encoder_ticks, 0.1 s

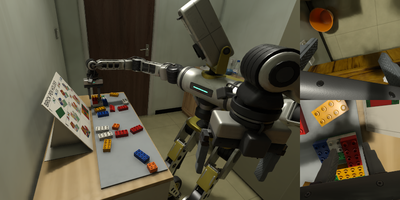R joints 72 82 -68 75 -94 93 -83, 395 -569 881, 1 0 -100, 97 -24 1, 43. L joints 129 59 -103 99 -66 107 -90, 400 300 1075, 0 0 -100, -75 66 0, 110. Torso joints 334. Base. Camera 677 380 1331, -55 -71 -43, -81 59 6
2866,2976,1272,2904,983,3103,1102,43,3521,2719,872,3179,1293,3268,1024,110,334,0,0,2048

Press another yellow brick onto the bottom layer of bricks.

2868,2964,1283,2988,984,3123,1214,43,3520,2719,872,3179,1293,3268,1024,110,334,0,0,2048
